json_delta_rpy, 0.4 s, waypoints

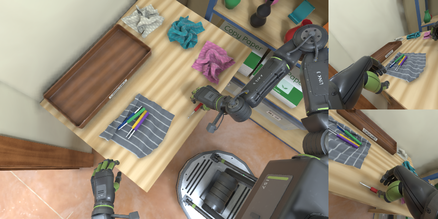R 403 -195 54, 7 0 -100, 99 -15 7, 22, tips 15 28 125, 21 66 125, 4 65 125, -12 66 122, -27 68 109. L 500 196 110, 13 -43 -89, -76 53 -37, 24, tips 15 -27 124, 21 -66 126, 4 -67 125, -13 -67 122, -28 -69 109. Base. Camera 375 97 933, 14 -21 -97, -81 -59 1

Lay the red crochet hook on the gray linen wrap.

{"right": {"position": {"x": -2.1, "y": -12.0, "z": -16.9}, "rotation": {"roll": -0.1, "pitch": 0.3, "yaw": -0.1}, "thumb": {"thumb_x": -0.1, "thumb_y": 0.7, "thumb_z": -1.0}, "index": {"index_x": 0.0, "index_y": 0.1, "index_z": 0.0}, "middle": {"middle_x": 0.0, "middle_y": -0.6, "middle_z": -0.1}, "ring": {"ring_x": 0.0, "ring_y": -0.4, "ring_z": 0.0}}, "left": {"position": {"x": 0.3, "y": 0.9, "z": -0.3}, "rotation": {"roll": 0.4, "pitch": 0.0, "yaw": 0.1}, "grip": 0.24, "thumb": {"thumb_x": 0.1, "thumb_y": 0.2, "thumb_z": 0.0}, "index": {"index_x": 0.0, "index_y": 0.2, "index_z": 0.0}, "middle": {"middle_x": 0.0, "middle_y": 0.4, "middle_z": 0.0}, "ring": {"ring_x": 0.0, "ring_y": 0.3, "ring_z": 0.0}, "little": {"little_x": 0.1, "little_y": 0.6, "little_z": 0.0}}, "base": {"forward": 0.1, "left": -0.8, "turn_left": 0.0}}
